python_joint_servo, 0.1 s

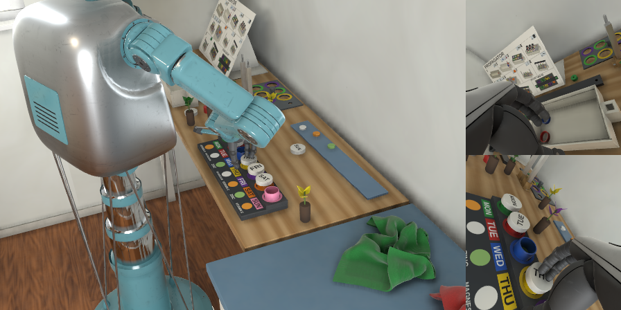R joints 29 64 -82 129 -6 -56 80, 307 -218 67, 4 1 -100, 97 22 4, 51, tips 15 13 124, 21 79 124, 4 79 124. L joints 19 57 -8 112 45 -77 28, 470 400 243, 0 0 -100, -100 -8 0, 47, tips 15 -16 125, 21 -78 126, 4 -78 126. Torso joints 414. Base. Camera -688 -1311 983, 56 64 -52, 72 -69 -8
right.servo_j([0.504, 1.109, -1.437, 2.245, -0.113, -0.984, 1.391])
right.gripper.move(0.051)
right.move_thumb(0.015, 0.013, 0.124)
right.move_index(0.021, 0.079, 0.124)
right.move_middle(0.004, 0.079, 0.124)
left.servo_j([0.323, 0.992, -0.143, 1.950, 0.790, -1.337, 0.485])
left.gripper.move(0.047)
left.move_thumb(0.015, -0.016, 0.125)
left.move_index(0.021, -0.078, 0.126)
left.move_middle(0.004, -0.078, 0.126)
torso.move(0.414)
base.move(0.000, 0.000, 0.000)

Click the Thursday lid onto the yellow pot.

right.servo_j([0.514, 1.093, -1.447, 2.212, -0.068, -0.978, 1.368])
right.gripper.move(0.056)
right.move_index(0.022, 0.084, 0.126)
right.move_middle(0.005, 0.084, 0.126)
left.servo_j([0.333, 0.989, -0.148, 1.946, 0.789, -1.342, 0.483])
left.move_thumb(0.015, -0.015, 0.125)
left.move_index(0.021, -0.077, 0.126)
left.move_middle(0.004, -0.078, 0.125)
